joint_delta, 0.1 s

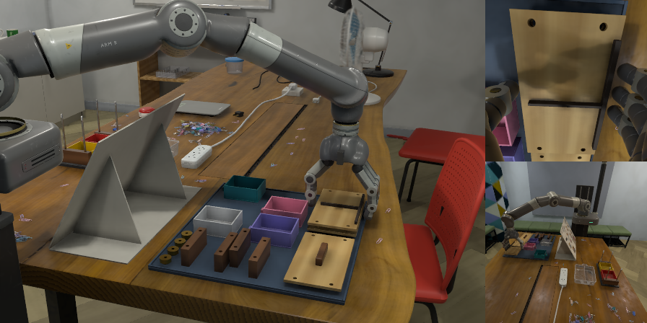R joints 48 74 -22 46 3 75 2, 470 -626 45, 1 0 -100, 1 -100 0, 117, tips 0 -71 176, 30 69 178, 0 69 178, -30 69 178. Torso joints 752. Base. Camera -765 -788 609, 89 30 -35, 32 -95 0

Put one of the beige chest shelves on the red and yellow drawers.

R500499500501500500500492t500506500i500496500m500496500r500495500 B500500500
